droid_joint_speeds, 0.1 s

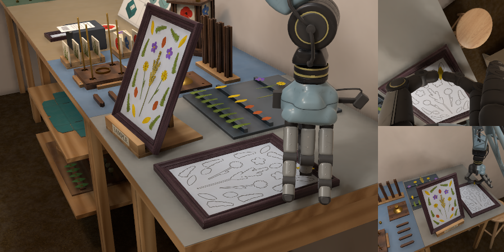R joints 3 58 -23 88 28 40 82, 755 -250 31, -3 -3 -100, -51 -86 4, 6, tips 0 -17 158, 30 115 165, 0 12 160, -30 118 163. Torso joints 618. Camera 252 -1013 560, 30 85 -44, 93 -36 -4

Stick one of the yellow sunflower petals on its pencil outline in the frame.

[0.02, 0.03, 0.01, -0.01, 0.01, -0.01, -0.01, 0.98, 0.000, 0.000, 0.000, 0.000, 0.000, 0.000, 0.000, 0.000, 0.000, 0.000, 0.000, 0.000, 0.000]
